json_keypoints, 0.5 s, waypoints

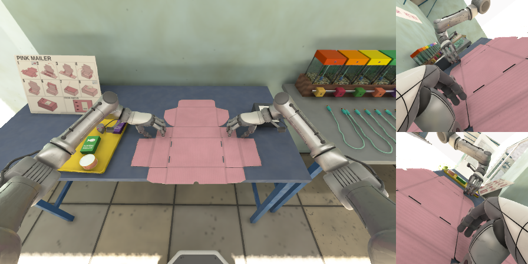R 656 -185 28, 2 34 -94, 3 94 34, 54, tips 13 16 134, 25 86 135, 7 86 135, -11 87 131. L 656 202 28, 2 -34 -94, -3 94 -34, 54, tips 13 -16 134, 25 -86 135, 6 -85 135, -11 -87 131. Base. Head 0 48. Camera 134 0 630, 67 0 -74, 0 -100 0
{"right": {"points": [654.4, -225.6, 140.8, 655.4, -220.1, 15.3, 657.4, -150.5, 40.2], "thumb": [12.9, 15.6, 133.8], "index": [24.7, 85.6, 135.3], "middle": [6.5, 85.9, 135.4], "ring": [-11.2, 86.7, 131.3]}, "left": {"points": [653.6, 242.7, 140.7, 654.4, 236.6, 15.3, 656.7, 167.4, 40.3], "thumb": [12.9, -15.7, 133.8], "index": [24.7, -85.8, 135.3], "middle": [6.3, -85.3, 135.4], "ring": [-11.2, -86.7, 131.3]}, "base": [0.0, 0.0, 0.000], "head": [0.000, 0.837]}

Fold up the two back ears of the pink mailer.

{"right": {"points": [670.7, -219.5, 140.8, 671.3, -215.1, 15.0, 673.5, -143.4, 40.5], "thumb": [13.0, 14.8, 134.2], "index": [24.7, 85.8, 135.3], "middle": [6.3, 85.2, 135.4], "ring": [-11.2, 86.9, 131.3]}, "left": {"points": [670.3, 236.8, 140.7, 670.2, 231.0, 15.1, 672.8, 160.9, 40.5], "thumb": [13.1, -14.3, 134.0], "middle": [6.4, -86.1, 135.3], "ring": [-11.3, -86.5, 131.3]}, "base": [-0.1, -0.2, 0.000], "head": [0.003, 0.836]}
